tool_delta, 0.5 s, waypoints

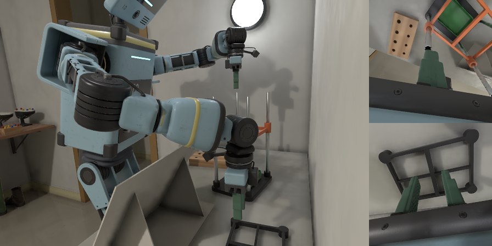R 120 337 530, 0 100 0, 38 0 92, 36. L 223 47 1010, -1 100 -1, -24 -1 -97, 0. Base. Camera 1176, -1 19 98, 100 6 0

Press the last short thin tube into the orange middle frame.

R500500501500500500500 L443619499500500500500 B500500500
